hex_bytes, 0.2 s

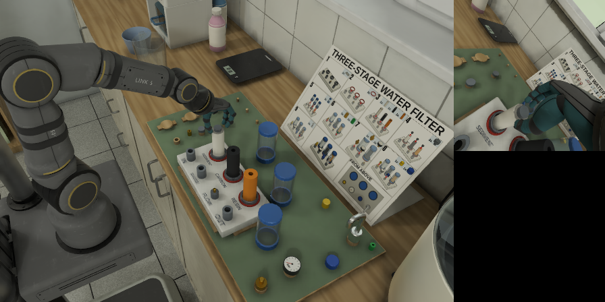R -28 666 728, 0 100 0, 79 0 61, 36, tips 13 15 105, 18 64 105, 3 63 105. Base. Camera 822, 0 72 69, 100 1 0

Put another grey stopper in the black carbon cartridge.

87B81872D8008008008ED800800800800800800800800800800800800
